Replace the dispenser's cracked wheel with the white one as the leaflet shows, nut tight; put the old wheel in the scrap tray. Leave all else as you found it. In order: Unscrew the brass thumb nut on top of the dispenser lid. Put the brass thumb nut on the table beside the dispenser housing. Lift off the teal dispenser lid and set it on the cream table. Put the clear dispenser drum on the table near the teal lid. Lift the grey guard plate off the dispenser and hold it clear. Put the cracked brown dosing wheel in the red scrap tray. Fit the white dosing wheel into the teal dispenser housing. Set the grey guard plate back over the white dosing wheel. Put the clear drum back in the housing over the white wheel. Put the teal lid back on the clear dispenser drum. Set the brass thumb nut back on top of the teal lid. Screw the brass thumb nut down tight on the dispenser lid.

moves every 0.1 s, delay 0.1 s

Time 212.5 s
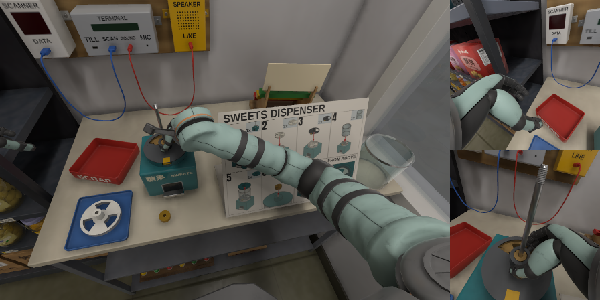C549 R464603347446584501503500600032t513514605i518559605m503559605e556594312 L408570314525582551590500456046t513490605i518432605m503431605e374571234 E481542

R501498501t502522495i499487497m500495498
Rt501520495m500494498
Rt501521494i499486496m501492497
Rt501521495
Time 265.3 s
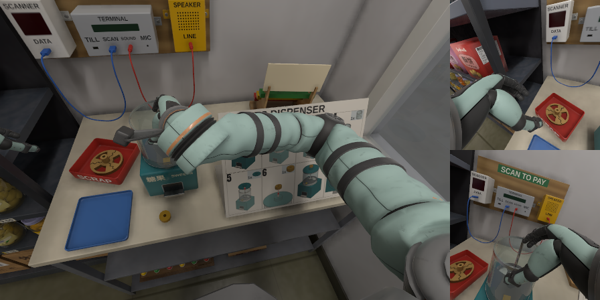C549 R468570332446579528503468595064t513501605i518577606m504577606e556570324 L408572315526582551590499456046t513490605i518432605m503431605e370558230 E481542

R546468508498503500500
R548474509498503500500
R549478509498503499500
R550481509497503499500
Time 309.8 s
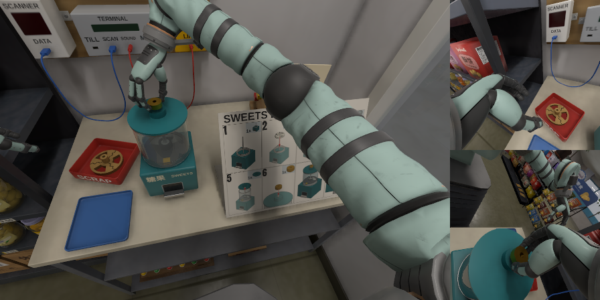C549 R463570347501600500430500428025t512520604i518558605m503558605e532547323 L408572315526582551590499456046t513490605i518432605m503431605e371558229 E481542

R502498499501545500500
R502498498501548501500t502510498i499493498m500498499e536509505
R502498499500548501500t502512497i499492498
R501498499499548501500t503513497i499490498m500497499
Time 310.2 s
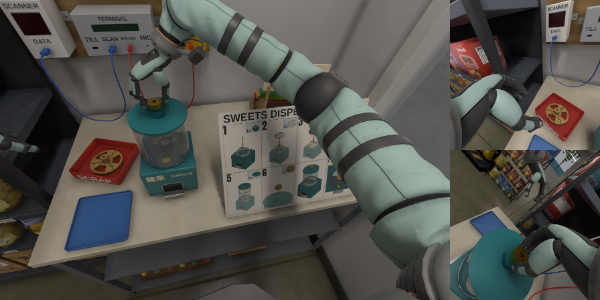C549 R463570347501600501401501484025t511520605i518558606m503557605e548551326 L408572315526582551590499456046t513490605i518432605m503431605e370558229 E481542

R501498499500549501500t503514496i499489497m500496499
R501498498500549500500t503516496i499488497
R501498498500549500500
R501498499500549500500t504516496
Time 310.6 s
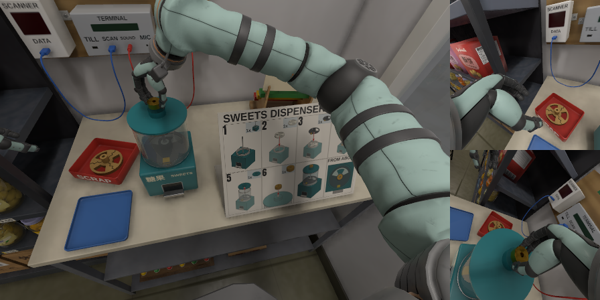C549 R463570347501600500416501554024t512521604i518558606m503557605e554544327 L408572315526582551590499456046t513490605i518432605m503431605e370558229 E481542

R501498499500549500500
R500498499500549500500
R500498499500549500500
R501499499500549499500
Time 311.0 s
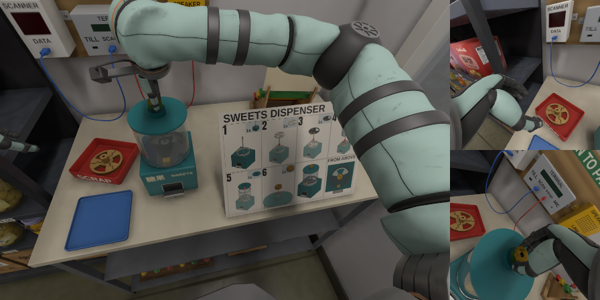C549 R463570347500600500474500597024t512521604i518558606m503556605e545530324 L408572315526582551590499456046t513490605i518432605m503431605e370558230 E481542

R501498499500546499500
R500498499501529499500
R501498500
hold
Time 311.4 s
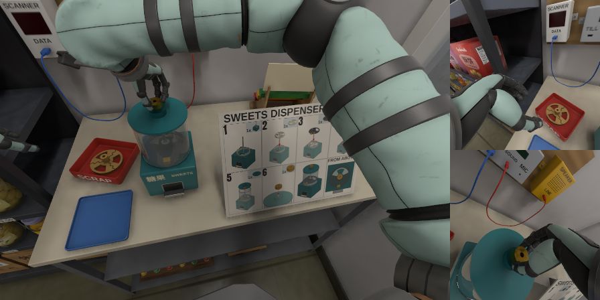C549 R464570347500600500535500594023t512521604i518558606m503556605e530519318 L408572315526582551590499456046t513490605i518432605m503431605e371558230 E481542

hold
R501498500500499500500t502513497i500491498e501505502
R501498499499497500500t501504499i500497499m500499499e502506503
R501498499499497500500t500499500i500501500m500501500e502504502
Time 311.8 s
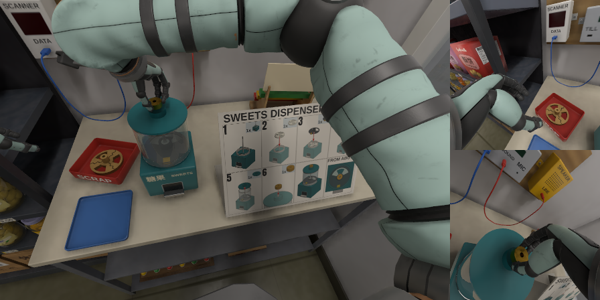C549 R463570347500600501535499594024t512521605i518558606m503556605e530520318 L408572315526582551590499456046t513490605i518432605m503431605e370559230 E481542

R501498500500496500500i500501500m500502500e500504502
R501498499500487500500t500498500i500502500m500503500e509509507
R501499499500477499500t500498500i500503500m500503500
R502499499499465500500t500495500i500506500m500506500
